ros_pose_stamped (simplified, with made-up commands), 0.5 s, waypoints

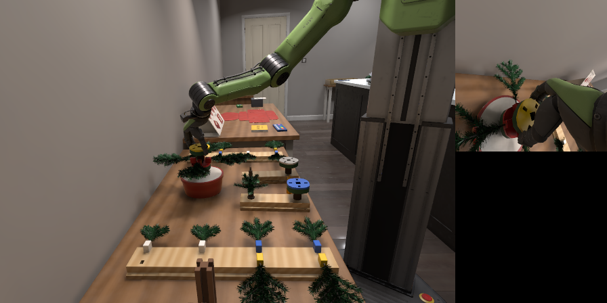R 380 -565 891, -22 8 -97, -22 -98 -3, 63, tips 15 5 124, 24 83 125, 6 83 125, -10 43 56. Base. Camera 985 59 1170, -73 -60 -32, -62 79 -5
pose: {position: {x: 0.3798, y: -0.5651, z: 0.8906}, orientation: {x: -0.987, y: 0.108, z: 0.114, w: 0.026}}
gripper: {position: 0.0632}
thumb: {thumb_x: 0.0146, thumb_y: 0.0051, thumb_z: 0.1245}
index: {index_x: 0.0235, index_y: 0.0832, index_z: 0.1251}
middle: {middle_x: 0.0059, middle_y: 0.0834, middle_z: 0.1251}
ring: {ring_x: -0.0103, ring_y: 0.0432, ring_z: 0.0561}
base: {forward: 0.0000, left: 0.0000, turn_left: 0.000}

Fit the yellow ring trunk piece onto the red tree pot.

pose: {position: {x: 0.3792, y: -0.5654, z: 0.8844}, orientation: {x: -0.987, y: 0.108, z: 0.114, w: 0.029}}
gripper: {position: 0.0489}
thumb: {thumb_x: 0.0147, thumb_y: 0.0092, thumb_z: 0.1245}
index: {index_x: 0.0235, index_y: 0.0812, index_z: 0.1251}
middle: {middle_x: 0.0058, middle_y: 0.0814, middle_z: 0.1251}
ring: {ring_x: -0.0103, ring_y: 0.0433, ring_z: 0.0561}
